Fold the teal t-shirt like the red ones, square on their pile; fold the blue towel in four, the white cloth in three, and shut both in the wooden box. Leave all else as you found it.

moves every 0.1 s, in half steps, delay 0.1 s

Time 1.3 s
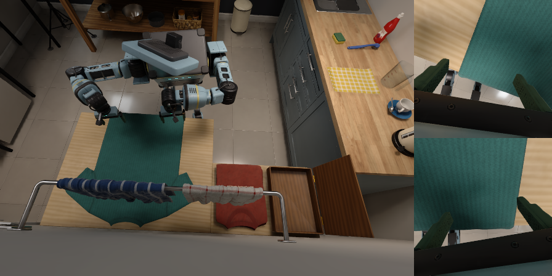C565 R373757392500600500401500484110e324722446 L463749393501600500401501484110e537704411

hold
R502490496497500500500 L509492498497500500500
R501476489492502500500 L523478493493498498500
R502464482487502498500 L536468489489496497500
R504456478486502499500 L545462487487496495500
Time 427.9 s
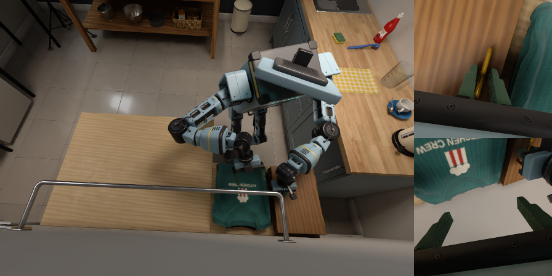C565 R563726299527575439596476513110e479708355 L611762287518591462402518495028e660711359

hold
hold
L500498500500500500503
L497488506
L492474510500500500507
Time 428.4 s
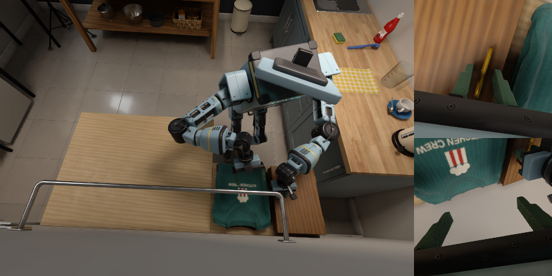C565 R563726299527575439596476513110e479708355 L611762287519591462402518494034e660711359

L491464511
L492460515500500500507
L493458519
L497458524500502503509
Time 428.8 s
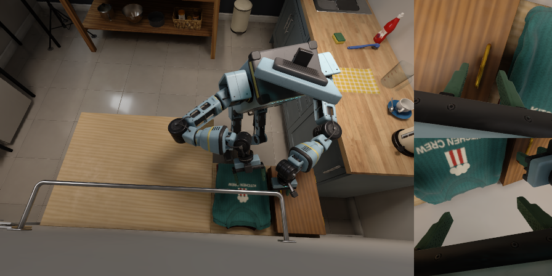C565 R563726299527575439596476513110e479708355 L610755290519591462402518495050e661708358

L504458529498502504500
L512458535497502506510
L519460542498504507500e558486501
L525460545498504507511
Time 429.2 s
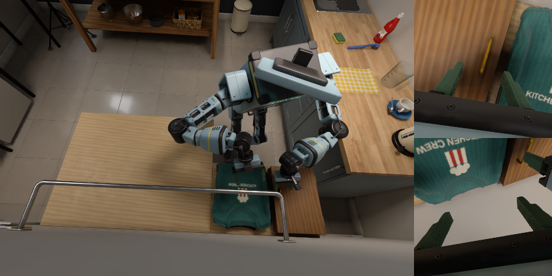C565 R563726299527575439596476513110e478708355 L610746296516591461401515496069e668706358

L530462548497504506500
L534466553497504506510
L534472555497504508500
L533480554498504507505
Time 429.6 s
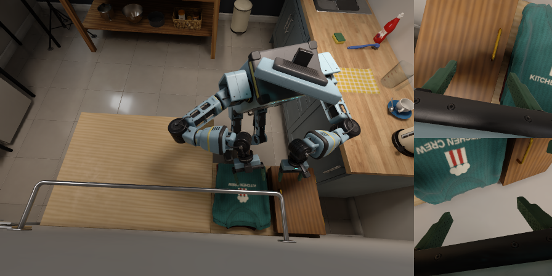C565 R563726299527575439596476513110e478708355 L617738307510590458401510499090e682704359

L530486554497504506500
L527490554498502504505e550498517
L526492552498502504500e552480518
L526492549498502504504e546476518
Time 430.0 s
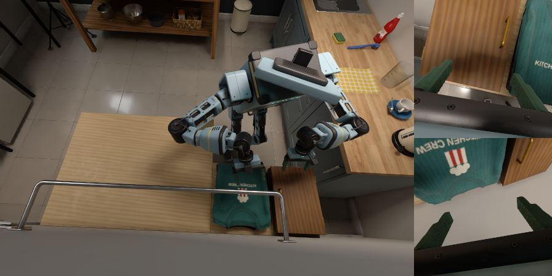C565 R563726299527575439596476513110e478708355 L623735317505589455400506501100e694704363

L526494549500502506500e544488519
L525496548500502506504
L522496545500502503500
L519498542500502503500
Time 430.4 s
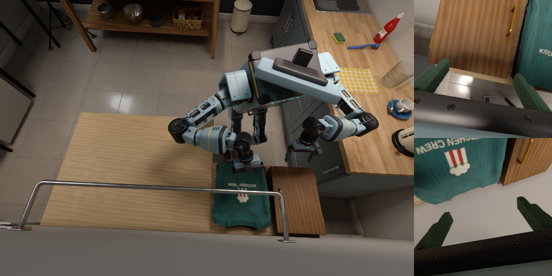C565 R563726299527575439596476513110e478708355 L629733329500589454400502503108e704702367

L518500538499502501500
L517500531499502501500
L509500519
L504500507
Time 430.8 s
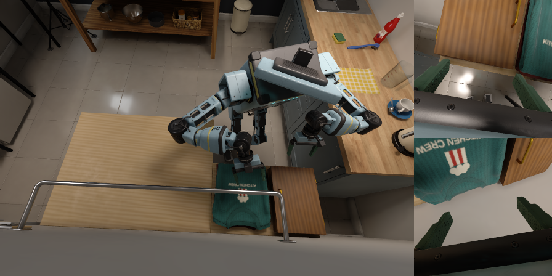C565 R563726299527575439596476513110e479708355 L633733338498588453400500505108e709703370

L500500500
hold
hold
hold
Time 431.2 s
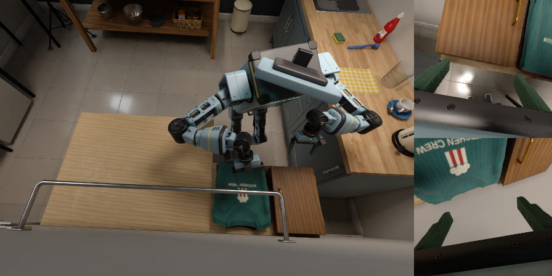C565 R563726299527575439596476513110e479708355 L633733339498588453400500505108e710703371

hold
hold
hold
hold
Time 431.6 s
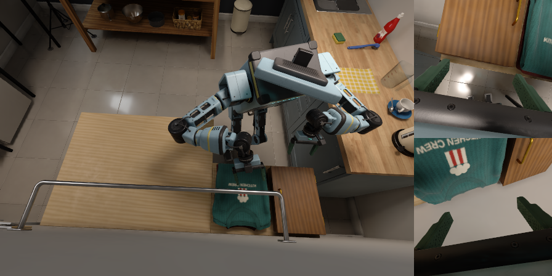C565 R563726299527575439596476513110e479708355 L633733338498588453400500505108e710703371

hold
hold
hold
hold
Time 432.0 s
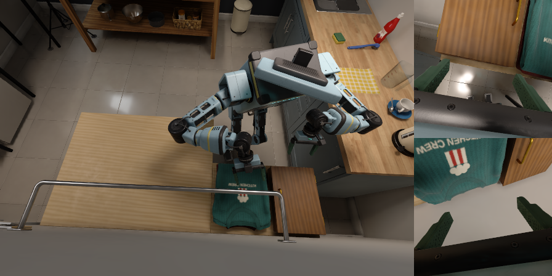C565 R563726299527575439596476513110e479708355 L633733338498588453400500505108e710703371

done
